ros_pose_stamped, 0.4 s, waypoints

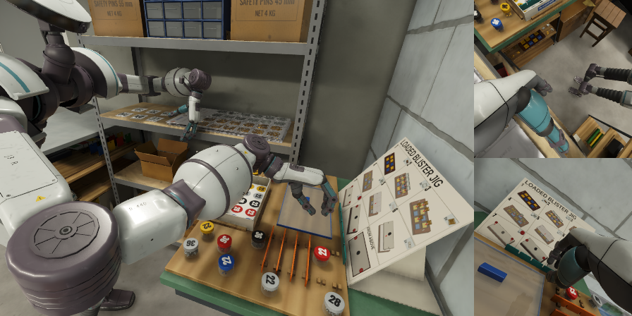R 903 -211 939, 42 -16 -89, 84 -31 45, 15, tips 21 40 153, 34 75 154, 9 76 155. L 383 348 984, -73 14 -67, -51 53 67, 119, tips 21 14 152, 30 -130 154, 6 -130 154. Base. Camera 645 -735 1352, 3 90 -44, 100 -2 4
right_pose: {position: {x: 0.9029, y: -0.2106, z: 0.9392}, orientation: {x: 0.798, y: 0.557, z: 0.130, w: 0.191}}
right_gripper: {position: 0.0150}
right_thumb: {thumb_x: 0.0212, thumb_y: 0.0400, thumb_z: 0.1530}
right_index: {index_x: 0.0338, index_y: 0.0752, index_z: 0.1541}
right_middle: {middle_x: 0.0090, middle_y: 0.0756, middle_z: 0.1545}
left_pose: {position: {x: 0.3827, y: 0.3475, z: 0.9840}, orientation: {x: 0.414, y: -0.814, z: -0.250, w: 0.323}}
left_gripper: {position: 0.1190}
left_thumb: {thumb_x: 0.0214, thumb_y: 0.0135, thumb_z: 0.1519}
left_index: {index_x: 0.0299, index_y: -0.1296, index_z: 0.1536}
left_middle: {middle_x: 0.0058, middle_y: -0.1301, middle_z: 0.1545}
base: {forward: 0.0000, left: 0.0000, turn_left: 0.000}

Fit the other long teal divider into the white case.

right_pose: {position: {x: 0.9515, y: -0.2566, z: 0.9191}, orientation: {x: 0.793, y: 0.553, z: 0.145, w: 0.211}}
right_gripper: {position: 0.0149}
right_thumb: {thumb_x: 0.0213, thumb_y: 0.0393, thumb_z: 0.1530}
right_index: {index_x: 0.0338, index_y: 0.0751, index_z: 0.1542}
right_middle: {middle_x: 0.0089, middle_y: 0.0755, middle_z: 0.1546}
left_pose: {position: {x: 0.3824, y: 0.3476, z: 0.9841}, orientation: {x: 0.414, y: -0.815, z: -0.249, w: 0.320}}
base: {forward: -0.0004, left: -0.0008, turn_left: 0.000}
